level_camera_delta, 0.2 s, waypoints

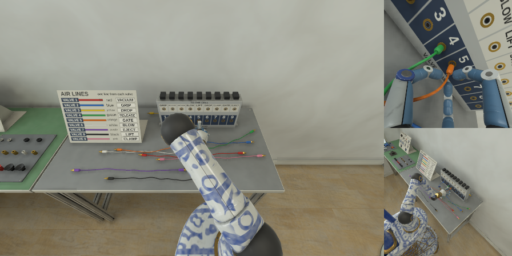R 41 682 626, -1 22 98, 87 -48 12, 21, tips 0 -19 133, 16 9 133, -16 9 133. Base. Head 0 48. Camera 1595, 0 74 67, 100 0 0

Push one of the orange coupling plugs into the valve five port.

R500500500500500500493t500505500i497499500m504498500 B500500500 E500500
